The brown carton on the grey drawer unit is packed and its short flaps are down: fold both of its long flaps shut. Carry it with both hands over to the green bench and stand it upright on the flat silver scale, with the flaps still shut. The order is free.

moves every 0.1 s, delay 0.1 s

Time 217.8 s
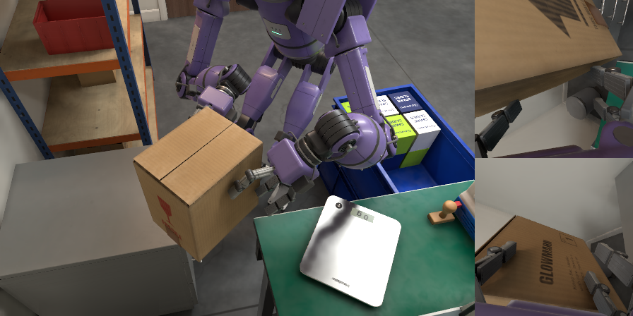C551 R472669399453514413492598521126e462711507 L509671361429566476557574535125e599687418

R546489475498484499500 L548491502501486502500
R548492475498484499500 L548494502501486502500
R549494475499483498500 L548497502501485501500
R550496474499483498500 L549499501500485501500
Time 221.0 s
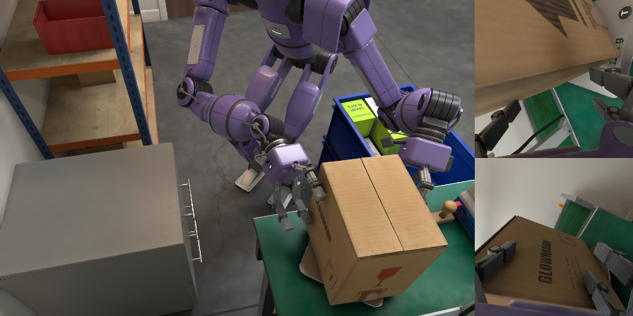C551 R542675354534513407480598507125e469691473 L595677357470565430510575566126e627697457

R505502501501498498503 L499503499
R502502501 L503503499
R498502500 L508503500
R493501500500500499500 L512500501500500500503
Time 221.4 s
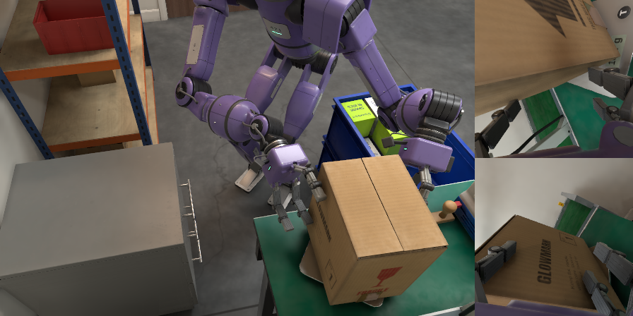C551 R542676354535514407480598507124e468691473 L596678357469565431510575566124e628697458

R485499500 L516494504
R481497502 L517486507
R481491509 L514475510
R482486517 L510465513e512485489
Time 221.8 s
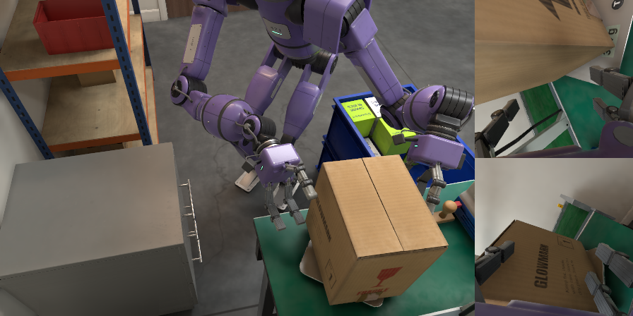C551 R536675355535513407481598507128e463690475 L602675359469565431510575566124e630696459

R483483521 L507460514e512482485
R484483522 L507461513e520475492
R487484519 L507466512e525471500
R490487516 L505472510e524472504
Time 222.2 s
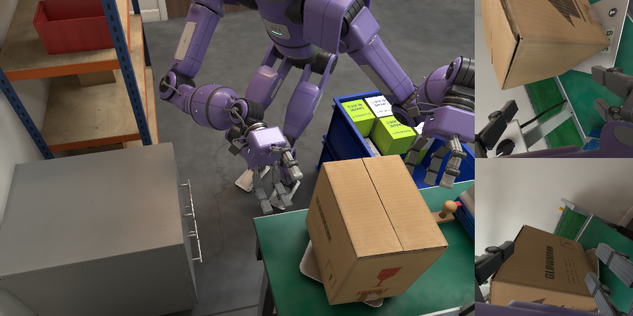C551 R529668364535513407481598507128e453690479 L606659364469565431510575566127e637687455

R493490511 L503480507e518478505
R494494507 L502486504e512485504
R498497504 L501493502e506492502
hold
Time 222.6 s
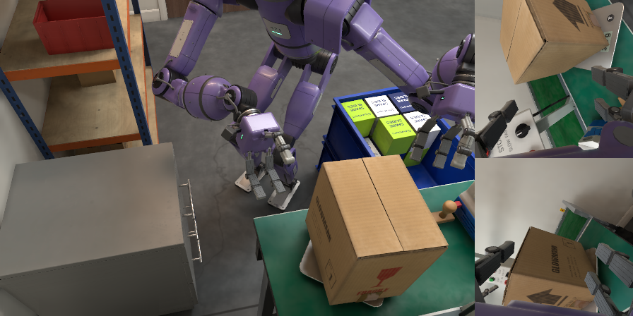C551 R525664369535513407481598507128e448689481 L608649368469565431510575566127e646677456

hold
hold
hold
hold
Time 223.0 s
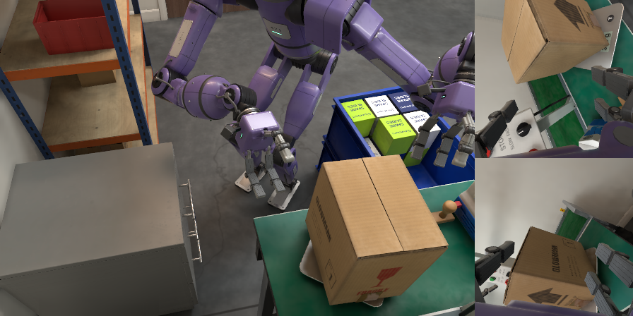C551 R525664370535513407481598507128e448689481 L608649368469565431510575566127e646677457

hold
hold
hold
hold
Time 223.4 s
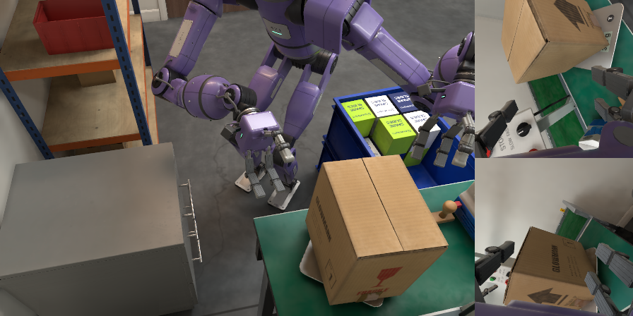C551 R525664370535513407481598507128e448689482 L608649368469565431510575566127e646677457

done
